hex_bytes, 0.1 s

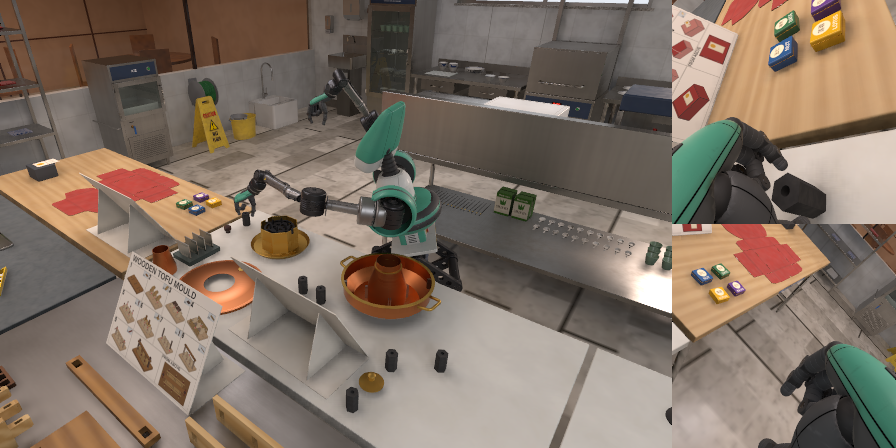R -87 564 1990, -1 100 0, -92 -1 39, 28, tips 15 17 124, 15 77 125, 7 43 74, -10 40 66, -21 39 60. L -413 922 1777, -1 100 0, 98 1 -21, 31, tips 15 -15 124, 15 -78 125, 6 -44 74, -10 -40 66, -22 -39 59. Base. Camera 981, 0 48 88, 100 0 0

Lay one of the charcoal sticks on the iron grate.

800800800800800800B318008008008008008008008008008008008008008008007FF7FF806800800800AF0800800800800800800800800800800800800800800800800800800
